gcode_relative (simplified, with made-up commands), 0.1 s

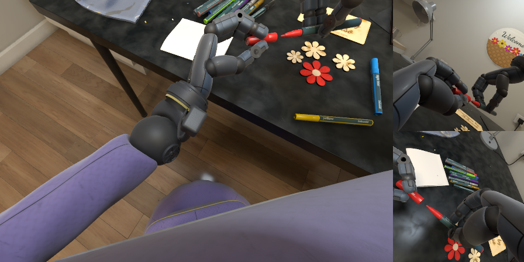R 394 -249 126, -26 0 -97, 97 0 -26, 7, tips 17 30 106, 26 52 106, 7 52 106. L 389 -148 117, 4 -100 0, -94 -4 -34, 0, tips 18 -34 105, 26 -48 106, 7 -48 106. Camera 208 -14 301, 35 -9 -93, -24 -97 0

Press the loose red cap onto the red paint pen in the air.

T1 G91 G1 X0.0 Y0.0 Z0.0 A0.0 B0.0 C0.0 S0.0
T2 G91 G1 X-0.7 Y-3.8 Z-0.2 A-0.2 B0.3 C0.3 S0.0
